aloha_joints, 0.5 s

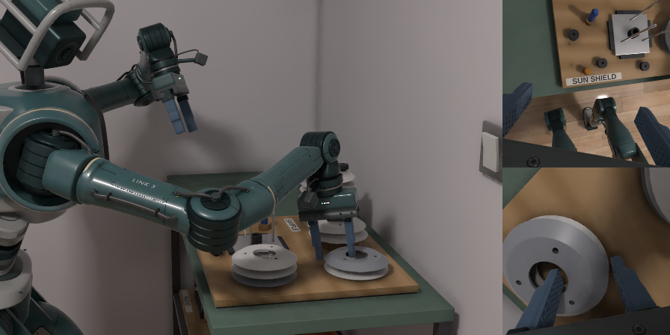R joints 72 34 -62 80 -117 100 -25, 576 -237 52, 15 -8 -99, -87 46 -17, 52. L joints 93 44 -54 129 102 -100 67, 344 110 240, 28 -29 -92, -38 -91 17, 110. Torso joints 324. Base. Camera 77 -1545 582, 24 94 -25, 97 -24 0
[1.630, 0.770, -0.936, 2.257, 1.772, -1.747, 1.165, 1.00, 1.261, 0.601, -1.074, 1.388, -2.049, 1.752, -0.434, 0.48, 0.324, 0.000, 0.000, 0.000]

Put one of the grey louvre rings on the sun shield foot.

[1.631, 0.770, -0.936, 2.256, 1.773, -1.747, 1.165, 1.00, 1.261, 0.603, -1.073, 1.393, -2.047, 1.755, -0.431, 0.25, 0.324, 0.000, 0.000, 0.000]
